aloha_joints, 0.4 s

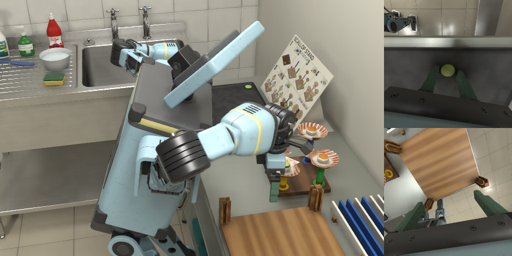R joints 12 134 32 124 136 -80 46, 333 -274 1190, 0 0 -100, 0 -100 0, 110. L joints 103 137 -99 125 87 -75 -14, 107 592 930, 1 -1 -100, 2 100 -1, 40. Torso joints 457. Base. Camera 154 -1362 2092, -3 83 -55, 100 2 -1
[1.792, 2.397, -1.732, 2.177, 1.517, -1.303, -0.243, 0.36, 0.214, 2.344, 0.550, 2.170, 2.382, -1.389, 0.798, 1.00, 0.457, 0.000, 0.000, 0.000]

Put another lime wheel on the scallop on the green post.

[1.793, 2.388, -1.766, 2.171, 1.498, -1.276, -0.238, 0.36, 0.214, 2.344, 0.550, 2.170, 2.382, -1.389, 0.798, 1.00, 0.457, 0.000, 0.000, 0.000]
